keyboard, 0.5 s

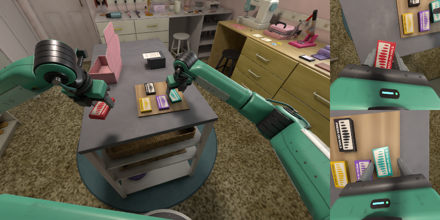R 55 447 564, -11 93 35, 95 -1 33, 71. L -219 336 355, 5 92 38, 99 -1 -12, 52. Base. Head 7 46. Camera 1297, 0 72 69, 100 0 0

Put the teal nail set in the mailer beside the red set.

R> f9 s6 k1 q1 L> x1
